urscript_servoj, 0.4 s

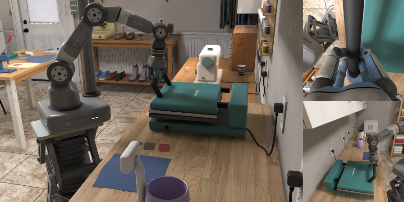R joints -66 28 85 2 72 65, 171 369 184, -8 -9 -99, 100 0 -8, 0, tips 0 -8 123, 5 0 123, 0 5 123, -5 0 121. Torso joints 306. Camera 1377 -312 605, -82 45 -34, 49 87 -3
servoj([-1.1585, 0.4958, 1.4918, 0.0405, 1.2650, 1.1372])
rq_move(255)
set_thumb([0.000, -0.008, 0.123])
set_index([0.005, 0.000, 0.123])
set_middle([0.000, 0.005, 0.123])
set_ring([-0.005, 0.000, 0.121])
set_torso([0.306])

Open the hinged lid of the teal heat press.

servoj([-1.1482, 0.4888, 1.4020, 0.0409, 1.3428, 1.1358])
set_thumb([0.000, 0.017, 0.105])
set_index([-0.030, 0.001, 0.092])
set_middle([0.000, -0.030, 0.091])
set_ring([0.025, 0.001, 0.095])
